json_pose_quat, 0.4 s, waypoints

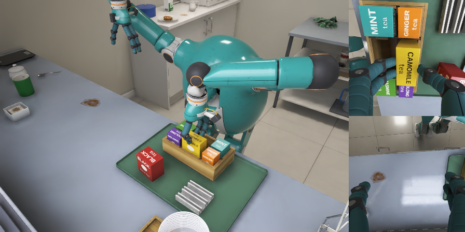R 307 -287 305, 0 0 -100, 0 100 0, 126, tips 0 -75 146, 12 74 147, -12 74 147. L 415 158 125, -3 -6 -100, 100 -3 -3, 33, tips 0 26 145, 12 -25 147, -12 -25 146. Base. Camera 951 548 688, -61 -54 -59, -65 76 -2
{"right": {"position": [0.307, -0.287, 0.305], "rotation": [0.000, 0.000, -1.000, 0.000], "gripper": 0.126, "thumb": [0.000, -0.075, 0.146], "index": [0.012, 0.074, 0.147], "middle": [-0.012, 0.074, 0.147]}, "left": {"position": [0.415, 0.158, 0.125], "rotation": [0.011, 0.718, 0.695, -0.032], "gripper": 0.033, "thumb": [0.000, 0.026, 0.145], "index": [0.012, -0.025, 0.147], "middle": [-0.012, -0.025, 0.146]}, "base": [0.000, 0.000, 0.000]}

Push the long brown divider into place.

{"right": {"position": [0.307, -0.286, 0.305]}, "left": {"position": [0.415, 0.158, 0.099], "rotation": [0.012, 0.718, 0.695, -0.032], "gripper": 0.018, "thumb": [0.000, 0.016, 0.143], "index": [0.012, -0.017, 0.145], "middle": [-0.012, -0.018, 0.145]}}
